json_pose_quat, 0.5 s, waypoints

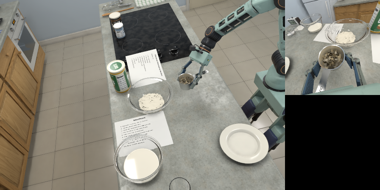R 522 -73 116, 66 39 -64, 51 -86 0, 78. Camera 767 796 1037, 0 -68 -73, -97 18 -16
{"arm": {"position": [0.522, -0.073, 0.116], "rotation": [0.112, -0.874, -0.240, -0.407], "gripper": 0.078}}

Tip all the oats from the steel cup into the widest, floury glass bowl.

{"arm": {"position": [0.640, -0.103, 0.159], "rotation": [0.113, -0.872, -0.249, -0.405], "gripper": 0.069}}
